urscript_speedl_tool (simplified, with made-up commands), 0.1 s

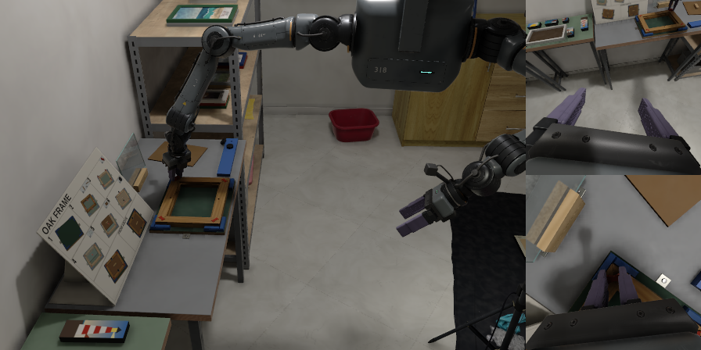R -354 1021 1534, -20 95 23, 75 0 66, 22. L 339 790 959, -74 67 9, 31 22 92, 94. Base. Camera 1061, -1 56 83, 100 2 0

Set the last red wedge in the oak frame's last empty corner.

right: speedl(in_tool([0.000, 0.000, 0.000, 0.00, 0.00, 0.00]), a=5)
right: rq_move(155)
left: speedl(in_tool([0.000, 0.000, 0.000, 0.00, 0.00, 0.00]), a=5)
left: rq_move(0)
set_base([0.000, 0.000, 0.00])
